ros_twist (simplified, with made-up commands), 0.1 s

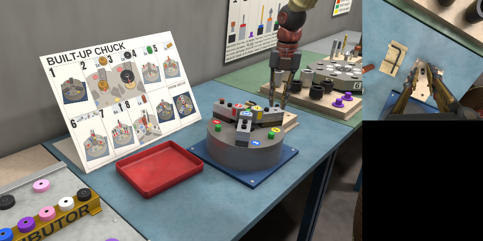R 562 -19 65, 0 0 -100, -74 -68 0, 24. Camera -93 780 507, 75 -47 -47, -53 -85 1

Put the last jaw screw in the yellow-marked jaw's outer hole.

twist: {linear: {x: 0.000, y: 0.000, z: 0.000}, angular: {x: 0.02, y: 0.01, z: 0.00}}
gripper: {position: 0.000}
